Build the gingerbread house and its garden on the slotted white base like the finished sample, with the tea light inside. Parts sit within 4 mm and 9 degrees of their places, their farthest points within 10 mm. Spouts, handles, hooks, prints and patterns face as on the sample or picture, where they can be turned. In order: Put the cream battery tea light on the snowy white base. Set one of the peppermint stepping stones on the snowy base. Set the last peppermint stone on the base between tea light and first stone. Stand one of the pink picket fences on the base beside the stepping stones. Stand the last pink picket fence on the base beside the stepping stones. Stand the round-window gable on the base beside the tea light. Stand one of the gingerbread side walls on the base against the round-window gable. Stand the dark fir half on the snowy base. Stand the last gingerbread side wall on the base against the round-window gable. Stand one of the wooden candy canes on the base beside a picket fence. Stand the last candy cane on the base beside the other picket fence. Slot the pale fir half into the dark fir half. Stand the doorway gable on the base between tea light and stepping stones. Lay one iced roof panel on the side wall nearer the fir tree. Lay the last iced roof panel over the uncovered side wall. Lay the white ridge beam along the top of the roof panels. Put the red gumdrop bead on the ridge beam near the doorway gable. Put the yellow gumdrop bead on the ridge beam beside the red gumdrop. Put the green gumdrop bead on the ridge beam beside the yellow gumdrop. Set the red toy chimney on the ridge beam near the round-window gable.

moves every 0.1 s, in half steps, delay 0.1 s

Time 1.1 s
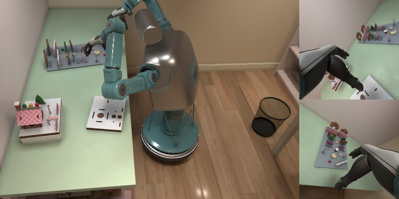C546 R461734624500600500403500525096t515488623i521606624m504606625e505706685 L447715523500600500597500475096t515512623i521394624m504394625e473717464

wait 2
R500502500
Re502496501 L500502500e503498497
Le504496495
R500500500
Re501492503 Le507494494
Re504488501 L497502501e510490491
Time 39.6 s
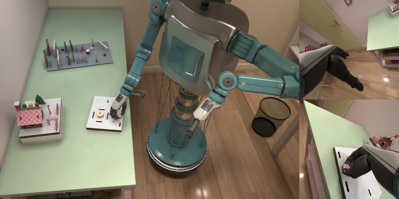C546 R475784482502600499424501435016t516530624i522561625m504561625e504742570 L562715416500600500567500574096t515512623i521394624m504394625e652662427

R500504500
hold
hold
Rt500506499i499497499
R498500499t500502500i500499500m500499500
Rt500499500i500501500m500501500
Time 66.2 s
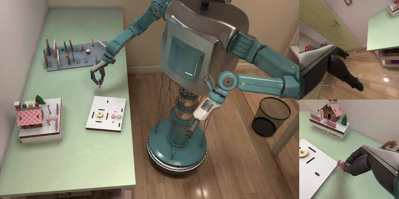C546 R443771528512593466401511494001t515539624i522554625m504555625e495726613 L562715416500600500567500574096t515512623i521394624m504394625e652662427

R552506406500506496500e508546413
R552506406500506496500e514542409
R554506407501506496500e517536408
R554506407501506496500
R552506406500506496500
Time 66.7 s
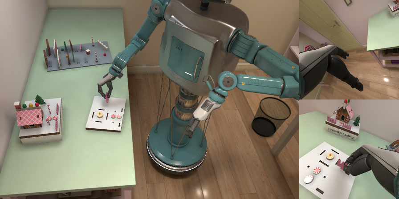C546 R457772503513593466401514500001t515539624i522554625m504555625e497738590 L562715416500600500567500574096t515512623i521394624m504394625e652663427

R552506406500504496500
R551506408499506497500e519508413
R550508412501506498500e498496422
R546512421501504496500e481486434
R536516435500504496500e476482446
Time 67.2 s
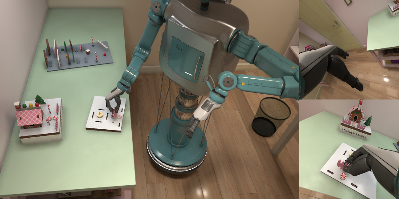C546 R469774480514593465402517505001t515539624i522554625m504555625e501741566 L562715416500600500567500574096t515512623i521394624m504394625e652663427

R523522458e481486467
R513526479e491494486
R504518495500500500500
hold
R500500500
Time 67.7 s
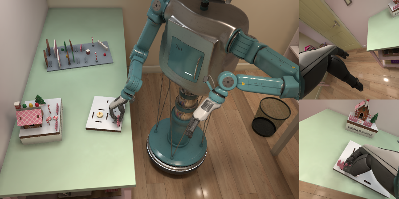C546 R475779470515593465402518507001t515539624i522554625m504555625e497738558 L562715416500600500567500574096t515512623i521394624m504394625e652663427

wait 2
R498504499
R498508499i499491497m501496499
R498512499
R500512500
R500510500498500499500
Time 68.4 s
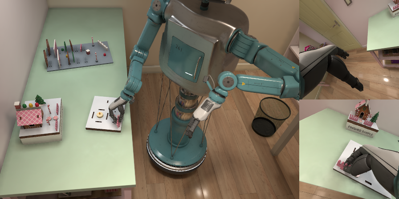C546 R474781470515593465402518507001t515538624i522554625m504555626e498738558 L562715416500600500567500574096t515512623i521394624m504394625e652663427

hold
R497502501
R496502499
R498502499500500504500
R503500499501500509500
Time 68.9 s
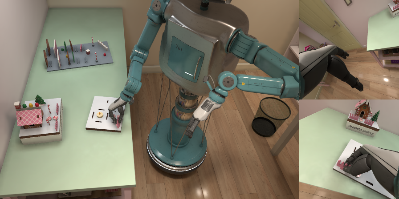C546 R474782470515592465402518507001t515538624i522554625m504555626e498738559 L562715416500600500567500574096t515512623i521394624m504394625e652663427

R506502500502500518500
R509502499501500524500
R511502500502500527500
R512504498501500526500
R509504499500500517500
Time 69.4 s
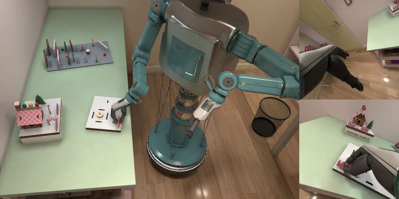C546 R475782470497594466400500507001t515538624i522554625m504555626e500739558 L562715416500600500567500574096t515512623i521394624m504394625e652663427

hold
hold
hold
R500508500505504498500t503520492i498486493m500493496
R501512498508506497500t505532484i498478488m500489494
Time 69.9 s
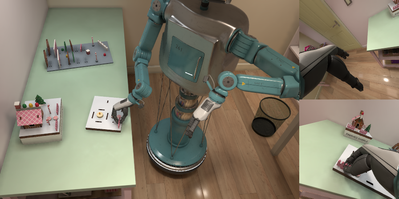C546 R476782470492594466400495507001t515538624i521554625m504555626e502740558 L562715416500600500567500574096t515512623i521394624m504394625e652663427

R499514497t506535481i498477487m501488493
R498516499t506535481
R500518500
Ri498477488m499488494
R500516496
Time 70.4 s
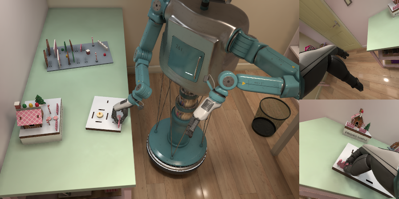C546 R476783470492595468401495510000t515539624i521553625m506554625e502739556 L562715416500600500567500574096t515512623i521394624m504394625e652663427

hold
hold
R500518494514502497500
R499522491525506497500
R499524491520504497500
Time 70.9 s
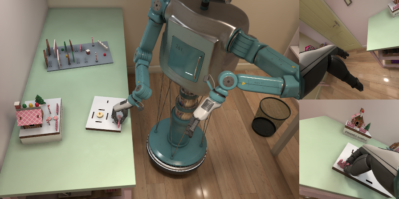C546 R475784470493596474401495511000t515540623i521553625m504554625e503739555 L562715416500600500567500574096t515512623i521394624m504394625e652663427

R500520496
hold
hold
hold
hold
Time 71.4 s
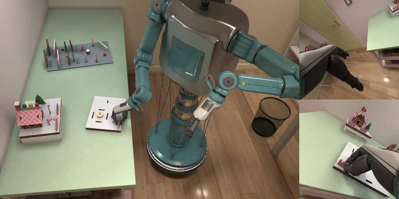C546 R475785469493598479401495511000t515539624i521553625m504554624e503738550 L562715416500600500567500574096t515512623i521394624m504394625e652663427

hold
hold
hold
hold
hold
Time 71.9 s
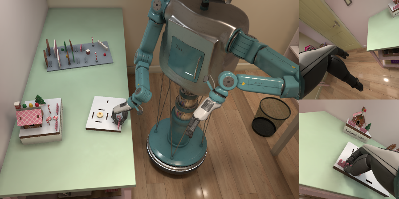C546 R475785469493598479401495511000t515539624i521553625m504554625e503738550 L562715416500600500567500574096t515512623i521394624m504394625e652663427

hold
hold
hold
hold
Rt504533483i498478489
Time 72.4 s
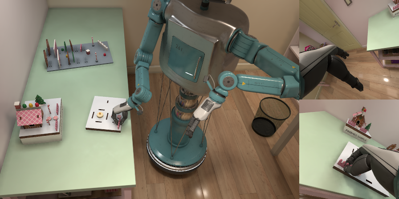C546 R475785469493598479401495511000t515539624i521553625m504554625e503738550 L562715416500600500567500574096t515512623i521394624m504394625e652663427

R499508502t502517493i499489495m501495497
R500502500500500500500t500499500i500500499m500499500
R500502500i500501500m500501500
R500502500t500499500i500501500m500501500
Rt500499500i500502500m500502500
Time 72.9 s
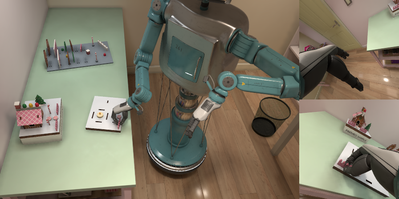C546 R475785469493598479401495511003t515537624i521555625m504555625e503738550 L562715416500600500567500574096t515512623i521394624m504394625e652663427

Rt500497500i500503500m500503500
Rt500492500i500509500m500509500
Rm500511500
Rm500510500
Rm500503500
Rm500499500
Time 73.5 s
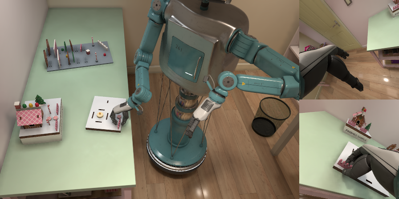C546 R475785469493598479401495511021t515529624i521564625m504566625e503738550 L562715416500600500567500574096t515512623i521394624m504394625e652663427

Rm500497501
hold
hold
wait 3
R500484500i500501500m501501500e491496501
R499466502e487496501
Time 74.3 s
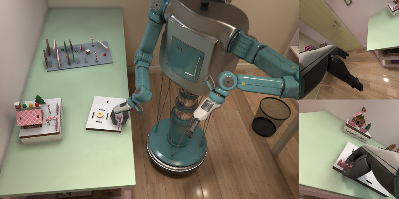C546 R476785469493598480401495511021t515529624i521565625m504564625e503738550 L562715416500600500567500574096t515512623i521394624m504394625e652663427

R492450510m500501500
R486444525
R475448546503498499500
R465462566
R458478580503496499500e462500575
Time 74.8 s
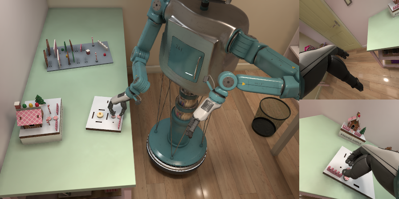C546 R472772476493598480401495510022t515528624i521565625m504565625e499738554 L562715416500600500567500574096t515512623i521394624m504394625e652663427

R454488589504496500500e460496585
R452494595504496500500e464492591
R449496596504496500500e469486595
R449498596504496500500e471478596
R449498596504498500500e473468597
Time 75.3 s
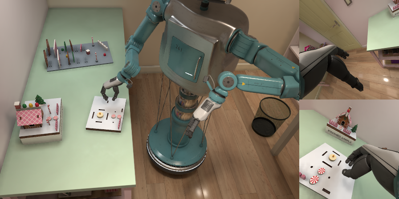C546 R459769501494598483400495506022t515528624i521565625m504565625e490736578 L562715416500600500567500574096t515512623i521394624m504394625e652663427

R449498596504498500500
R449498596505496498500
R451498597
R449498596503496499500
R449498598504496500500e477420590
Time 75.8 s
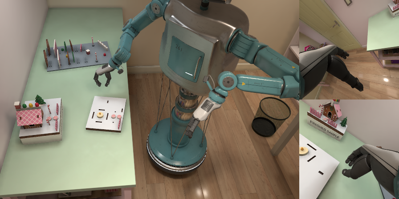C546 R446768527496599486400497503022t515528624i521565625m504565625e484725604 L562715416500600500567500574096t515512623i521394624m504394625e652663427

R449498598504496500500e476408583
R451496597504496500500
R451496597504498500500
R449498596504498500500
R450498594504496500500e514432546
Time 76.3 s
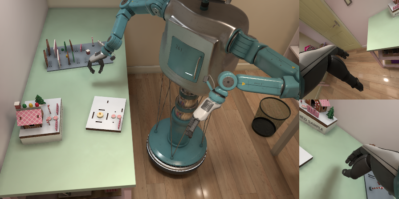C546 R433767553497599489400497500022t515528624i521565625m504565625e479701625 L562715416500600500567500574096t515512623i521394624m504394625e652663427

R451498597505496498500e536464544
R450498601504496500500e550490541
R448496600504496500500e556512533
R449496598506498500500e556522526
R450498599506498500500e545524516
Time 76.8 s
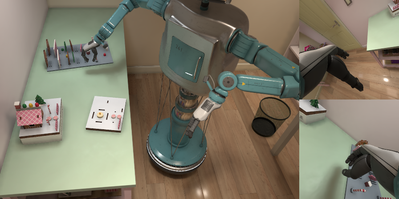C546 R420767579499600492400499495022t515528624i521565625m504565625e488692636 L562715416500600500567500574096t515512623i521394624m504394625e652663427

R450500599504496500500e533522509
R449498598504496500500e523520502
R449498596504496500500e506506500
R451498597504496500500e494500498
R451498597506496500500e485496494
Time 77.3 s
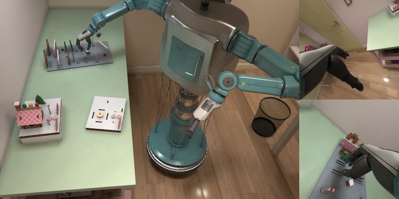C546 R407766605500600496400500492022t515528624i521565625m504565625e495696638 L562715416500600500567500574096t515512623i521394624m504394625e652662427

R453502593506496500500e474492490
R454510589504496500500
R458524578504496501500
R467536562504496501500
R482540536
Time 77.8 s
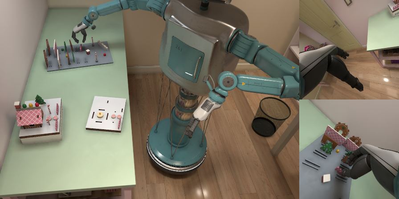C546 R396770628500600499401500489022t515529624i521565625m504565625e488695634 L562715416500600500567500574096t515512623i521394624m504394625e652663427

R493536512
R501522503
R502508501
hold
hold
R500516500
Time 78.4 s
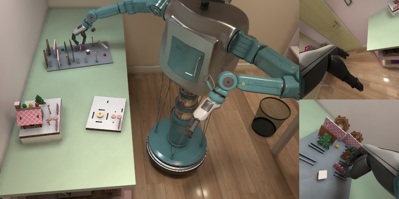C546 R394775631500600500401500488022t515528624i521565625m504565625e484700629 L562715416500600500567500574096t515512623i521394624m504394625e652663427

R501532503501502498500
R501538503
R500534500
R500522500
R500508500
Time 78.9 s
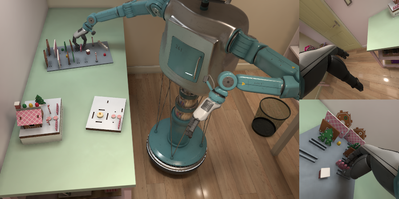C546 R394782631501600500401501489022t515528624i521565625m504565625e482705625 L562715416500600500567500574096t515512623i521394624m504394625e652663427

hold
hold
Rt500504500i500496500m500495500
hold
Ri500496500m500495500
Rt500503500i500496500m500495500
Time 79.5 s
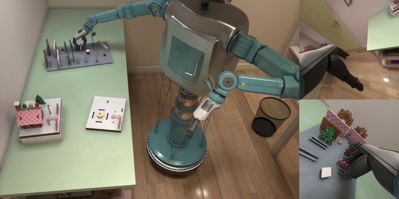C546 R394784631501600500401501489016t515531624i521563625m504562625e482706624 L562715416500600500567500574096t515512623i521394624m504394625e652663427

Rt500503500i500496500m500495500
Rt500503500i500496500m500494499
Rt500503500i500495500m500494499
Rt500503500i500495500m500495500
Rt500504500i500495500m500501500
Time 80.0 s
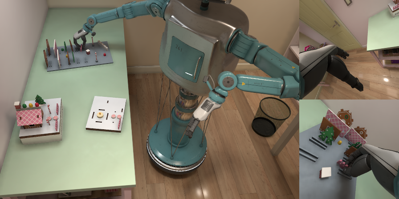C546 R394783631501600500401501489005t515535624i521557625m504554625e482706624 L562715416500600500567500574096t515512623i521394624m504394625e652663427

Rt501500500i500497500m500499500
Rt501504499i499498499m500498499
Rt501509497i499495497m500496498
Rt501513496i499493497m500496498
hold
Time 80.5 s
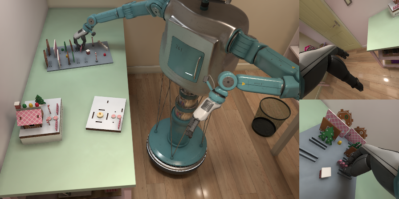C546 R394783631501600500401501489003t515536624i521554625m504553625e482706624 L562715416500600500567500574096t515512623i521394624m504394625e652663427

Rm501495498
hold
Ri500493497
hold
hold
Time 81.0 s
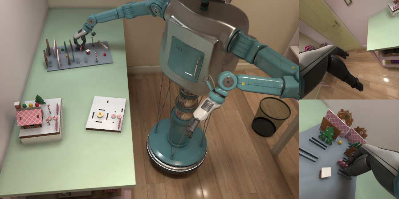C546 R394783631501600500401501489001t515537624i521554625m504553625e482706624 L562715416500600500567500574096t515512623i521394624m504394625e652663427

R500484500
R500470500
R500464500
R501468498
R499478497
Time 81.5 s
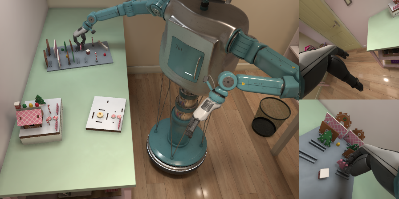C546 R395779632501600500401501489001t515537624i521553625m504553625e483702627 L562715416500600500567500574096t515512623i521394624m504394625e652663427

hold
hold
hold
R499484502
R503464499
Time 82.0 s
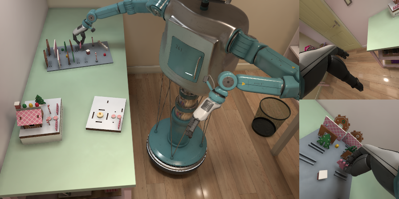C546 R394776631501600500401501489001t515537624i521553625m504553625e484700629 L562715416500600500567500574096t515512623i521394624m504394625e652663427

R510446485
R522440466499500502500
R539450440501500503500e548484536
R550468421501502503500e560522523
R556482412500504504500e556540511
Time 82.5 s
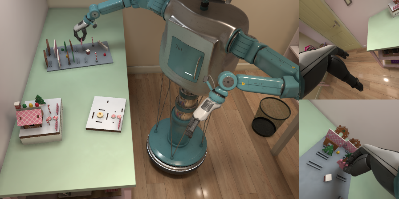C546 R400763622499600501401500489001t515537624i521553625m504553625e491693637 L562715416500600500567500574096t515512623i521394624m504394625e652663427

R558492407
R560500403499502504500
R560502403499502504500
R560502403500502504500
R560502403500502504500
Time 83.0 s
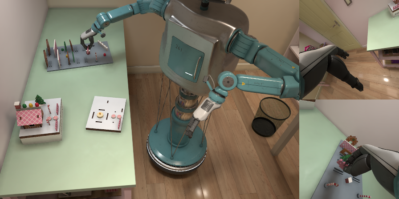C546 R416761597495600501400496492001t515537624i521553625m504553625e503704637 L562715416500600500567500574096t515512623i521394624m504394625e652663427

R560502403
R561502404499502502500e502536477
R561502404500502504500e496536471
R561502406500502504500e495542464
R561502406499502502500e492546456
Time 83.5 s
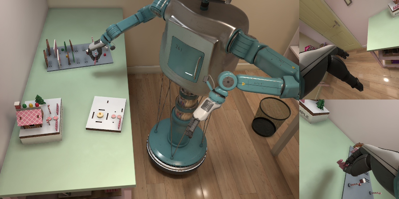C546 R431762572491600502401491494001t515537624i521553625m504553625e505714631 L562715416500600500567500574096t515512623i521394624m504394625e652663427

R561502406499502502500e489550446
R560502403501502503500e491556436
R560502403500502504500e494556427
R561502406500502504500e499556420
R561504406499502502500i499494498e504554413
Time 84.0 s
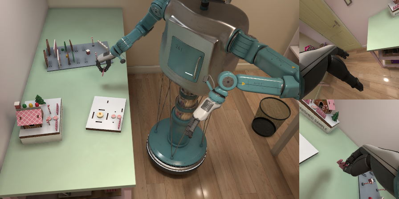C546 R447762546488599503401488497001t515537624i521553625m504553625e503728616 L562715416500600500567500574096t515512623i521394624m504394625e652663427

R561502404499502502500e509548407
R561502404501502503500
R561502404501502503500
R561502404500502504500e517528401
R561504406e511518407
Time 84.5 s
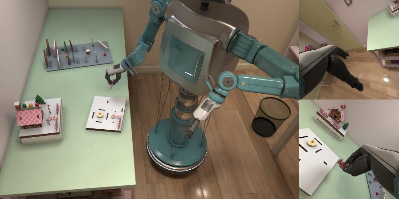C546 R463763520485599504401485499001t515538624i521554625m504553625e506741591 L562715416500600500567500574096t515512623i521394624m504394625e652663427

R557510411499502502500e515510412
R552520417499502502500e524506421
R546530426500502504500
R534546447
R521558468
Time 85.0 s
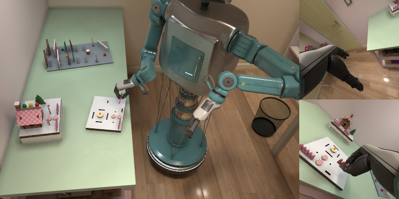C546 R477768498481598505402481501001t515538624i521554625m504553625e511743568 L562715416500600500567500574096t515512623i521394624m504394625e652663427

R510554485
R504540495
R502522501
hold
hold
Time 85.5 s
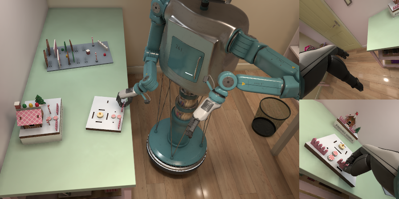C546 R479778495481598505402481501001t515538624i521554625m504553625e515744566 L562715416500600500567500574096t515512623i521394624m504394625e652663427

hold
R500502500497498501500
R500504500497494503500
R499506502496492505500
R499506502498492506500
R500508500499494504500
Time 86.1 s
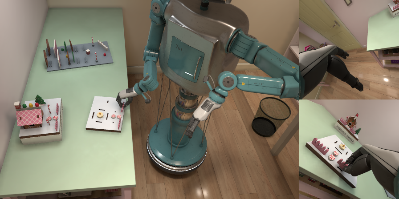C546 R478779496479598502402479498001t515538624i521554625m504553625e515744569 L562715416500600500567500574096t515512623i521394624m504394625e652663427

R501510498
R500510500
R500506500
hold
R502502501
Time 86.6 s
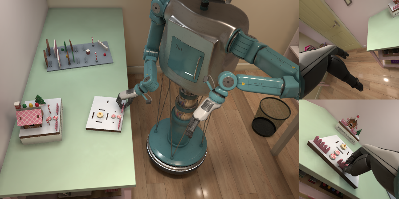C546 R478781495478597501403478495001t515538624i521554625m504553625e515744570 L562715416500600500567500574096t515512623i521394624m504394625e652663427

R502502501500500496500
R500502500499500491500
R494500500498500482500
R491502501499500476500e484498498
R487502501500500472500
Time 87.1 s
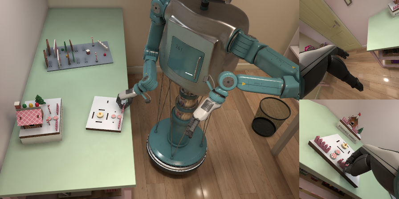C546 R478781495484599500401484496001t515537624i521554625m504553625e514744570 L562715416500600500567500574096t515512623i521394624m504394625e652663427

R487504501499500474500
R491504501498500482500
hold
hold
hold
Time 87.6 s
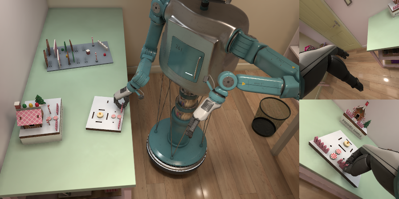C546 R477781495502600499400502496001t515537624i521554625m504552625e511744569 L562715416500600500567500574096t515512623i521394624m504394625e652663427

R500500500
R500496500
R500494500
R500492500
hold
Rt500510497
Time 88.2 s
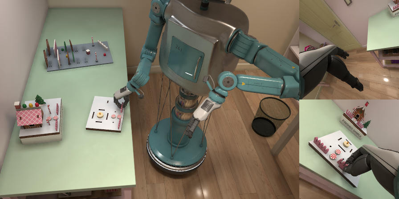C546 R477780496502600499400502496001t515537624i521554625m504553625e511744569 L562715416500600500567500574096t515512623i521394624m504394625e652663427

hold
hold
R502500501500500506500
R504500500499500513500
R506502500502500518500
R506502500502498518500
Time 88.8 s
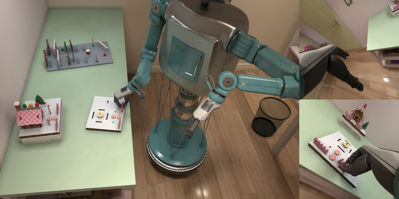C546 R477780495497600499400497496001t515537624i521554625m504553625e512744570 L562715416500600500567500574096t515512623i521394624m504394625e652663427

R506502500502498518500
R504502500500500517500
R507502498500500515500
R506500500500498515500
R502502501
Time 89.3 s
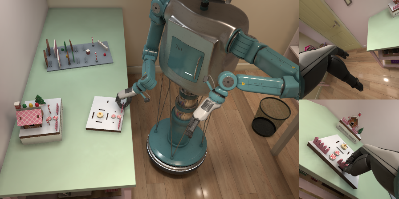C546 R478780496483599500402483495001t515537624i521554625m504553625e514744570 L562715416500600500567500574096t515512623i521394624m504394625e652663427

R500506500
hold
R502504501
hold
R503502499
